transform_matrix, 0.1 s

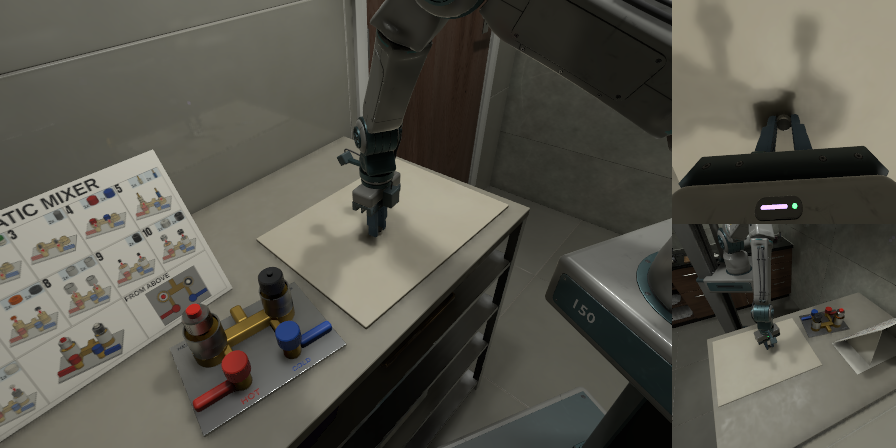R 280 -474 24, 1 0 -100, -85 -53 -1, 20. Base. Camera 542 142 571, -21 -76 -62, -94 32 -8
matrix: 0.533 -0.846 0.009 0.280 -0.846 -0.533 -0.003 -0.474 0.007 -0.007 -1.000 0.024; gripper: 0.020
base: 0.000 0.000 0.000

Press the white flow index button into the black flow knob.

matrix: 0.533 -0.846 0.010 0.281 -0.846 -0.533 -0.003 -0.473 0.007 -0.007 -1.000 0.024; gripper: 0.000
